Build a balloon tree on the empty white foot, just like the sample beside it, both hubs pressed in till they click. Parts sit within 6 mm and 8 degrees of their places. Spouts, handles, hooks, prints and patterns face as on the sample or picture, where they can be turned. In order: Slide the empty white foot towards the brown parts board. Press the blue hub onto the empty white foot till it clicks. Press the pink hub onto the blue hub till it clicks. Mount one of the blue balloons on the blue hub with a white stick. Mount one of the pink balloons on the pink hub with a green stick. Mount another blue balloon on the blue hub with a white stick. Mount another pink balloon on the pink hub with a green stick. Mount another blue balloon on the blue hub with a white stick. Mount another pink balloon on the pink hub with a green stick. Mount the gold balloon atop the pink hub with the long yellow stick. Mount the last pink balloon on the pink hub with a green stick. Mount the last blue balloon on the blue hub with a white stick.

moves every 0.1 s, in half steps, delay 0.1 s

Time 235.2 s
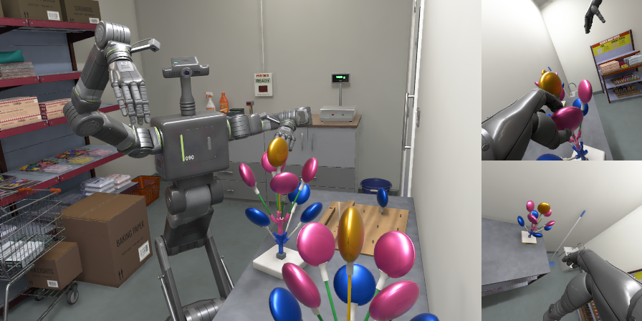C516 R435536484500600500548500412096t515488623i521606624m504606625r487607622l472604602e377542537 L525596579466582455498547588033t515475624i520427626m504428626r490460566l479461560e568580695

L500512492
L500512492
L500510492
L500510494
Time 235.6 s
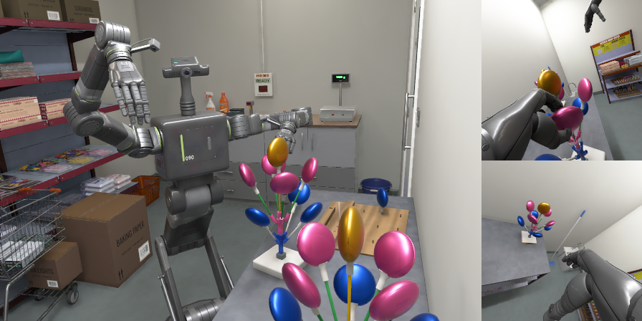C516 R435536484500600500548500412096t515488623i521606624m504606625r487607622l472604602e377542537 L525597578466582455498548588033t516475624i520426626m504428626r490460566l479461560e568580694

L500498500
hold
hold
hold
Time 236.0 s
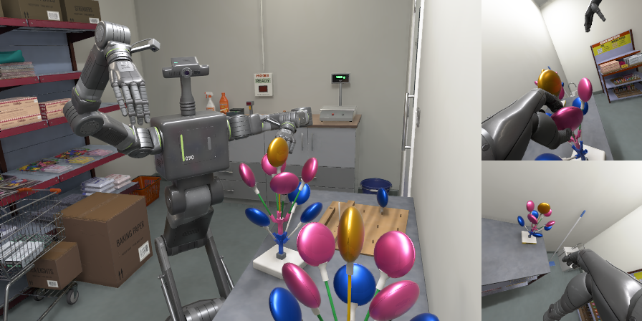C516 R435536484500600501548500412096t515488623i521606624m504606625r487607622l472604602e377542537 L526597578466583455498547588033t515475624i520426626m504428626r490460566l479461560e568580694

hold
hold
hold
hold
hold
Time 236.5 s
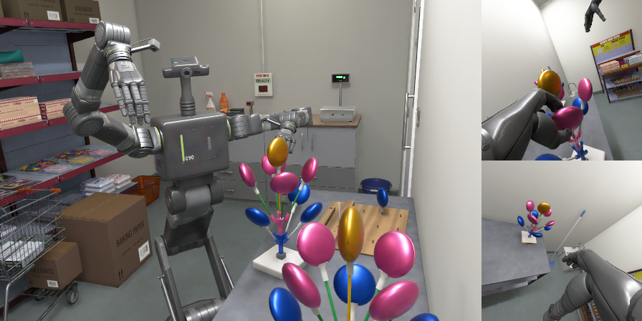C516 R435536484500600500548500412096t515488623i521606624m504606625r487607622l472604602e377542537 L526597578466583455498547588033t515475624i520426626m504428626r490460566l479461560e568580694

hold
hold
hold
hold
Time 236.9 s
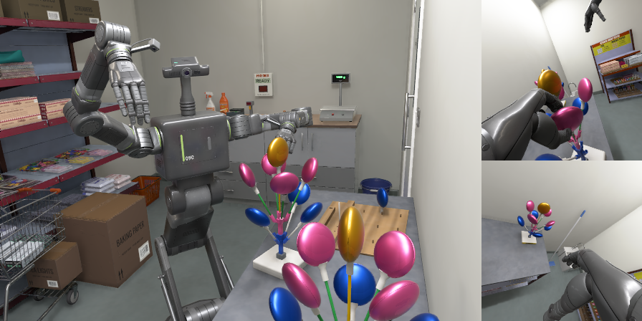C516 R435536484500600500548500412096t515488623i521606624m504606625r487607622l472604602e377542537 L526597578466583455498547588033t515475624i520426626m504428626r490460566l479461560e568580694

hold
hold
hold
hold
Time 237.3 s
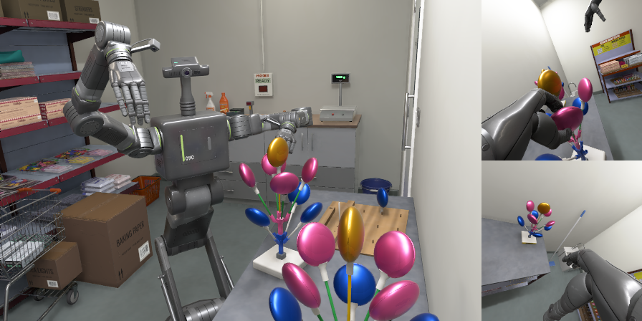C516 R435536484500600500548500412096t515488623i521606624m504606625r487607622l472604602e377542537 L526597578466583455498547588033t515475624i520426626m504428626r490460566l479461560e568580694

hold
hold
hold
hold
